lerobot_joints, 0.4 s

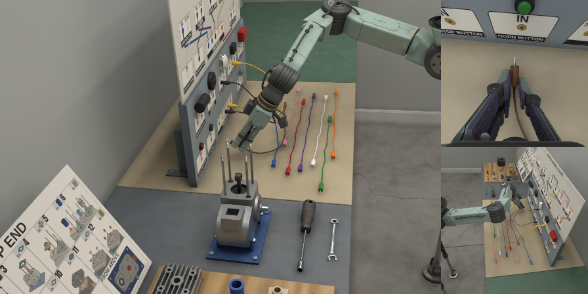R joints 21 107 -100 101 72 -70 81, 809 254 51, 53 5 -85, 8 -100 0, 11. Torso joints 609. Base. Camera 513 1501 812, 24 -82 -52, -97 -23 -8
{"j1.pos": 21.3, "j2.pos": 106.8, "j3.pos": -99.7, "j4.pos": 100.5, "j5.pos": 72.5, "j6.pos": -69.7, "j7.pos": 80.8, "grip.pos": 9, "t1.pos": 609.4, "forward.pos": 0.0, "left.pos": 0.0, "turn_left.pos": 0.0}

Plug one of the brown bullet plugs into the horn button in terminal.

{"j1.pos": 18.0, "j2.pos": 105.3, "j3.pos": -102.1, "j4.pos": 94.4, "j5.pos": 69.8, "j6.pos": -70.3, "j7.pos": 83.7, "grip.pos": 0, "t1.pos": 610.3, "forward.pos": 0.0, "left.pos": 0.0, "turn_left.pos": 0.0}
